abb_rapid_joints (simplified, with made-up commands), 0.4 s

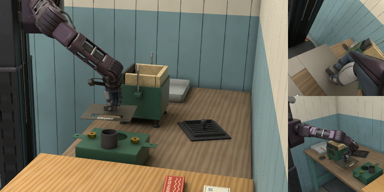R joints 74 74 -113 83 138 -57 -114, 362 -343 120, 1 4 -100, -8 100 4, 5, tips 12 29 105, 17 48 106, 1 45 105, -11 43 103, -23 43 92. Torso joints 710. Base. Camera 516 -1966 683, -1 95 -30, 100 2 3
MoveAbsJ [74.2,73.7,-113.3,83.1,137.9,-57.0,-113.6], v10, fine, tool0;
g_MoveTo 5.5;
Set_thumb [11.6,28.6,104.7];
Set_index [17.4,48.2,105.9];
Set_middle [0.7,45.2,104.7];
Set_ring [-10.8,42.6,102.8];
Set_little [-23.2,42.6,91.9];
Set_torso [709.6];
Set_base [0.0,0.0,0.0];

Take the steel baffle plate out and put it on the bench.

MoveAbsJ [63.0,66.7,-110.8,72.7,143.9,-53.6,-123.0], v200, fine, tool0;
g_MoveTo 0.0;
Set_thumb [13.5,69.6,79.5];
Set_index [16.0,24.1,92.9];
Set_middle [3.8,34.1,98.5];
Set_ring [-9.3,34.8,99.1];
Set_little [-23.0,43.2,91.9];
Set_base [-0.1,-0.1,0.0];
